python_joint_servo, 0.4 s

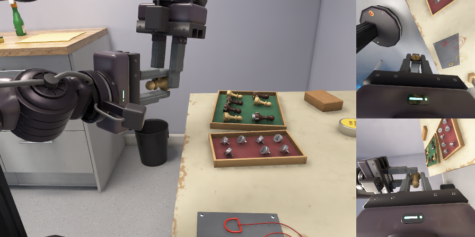R joints 59 7 -73 80 -30 17 -39, 444 286 198, -13 98 -16, 2 -16 -99, 26. L joints 132 68 -124 111 -80 25 50, 442 297 202, 3 -24 -97, 99 14 0, 26. Torso joints 692. Camera 803 -10 350, -67 61 -43, 69 72 -5
right.servo_j([1.027, 0.127, -1.276, 1.398, -0.518, 0.304, -0.673])
right.gripper.move(0.026)
left.servo_j([2.303, 1.195, -2.157, 1.932, -1.393, 0.434, 0.869])
left.gripper.move(0.026)
torso.move(0.692)

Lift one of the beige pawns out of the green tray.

right.servo_j([1.026, 0.128, -1.276, 1.400, -0.518, 0.303, -0.672])
right.gripper.move(0.000)
left.servo_j([2.304, 1.196, -2.156, 1.931, -1.393, 0.433, 0.871])
left.gripper.move(0.038)
